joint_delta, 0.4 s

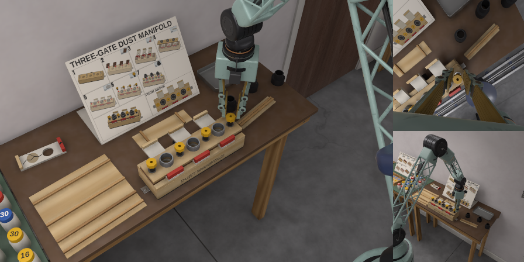R joints 7 33 113 0 34 38, 712 -84 136, -1 0 -100, -71 -70 1, 33. Torso joints 153. Camera 69 573 1117, 50 -40 -77, -61 -79 1

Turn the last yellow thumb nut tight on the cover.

R487489526496481517500
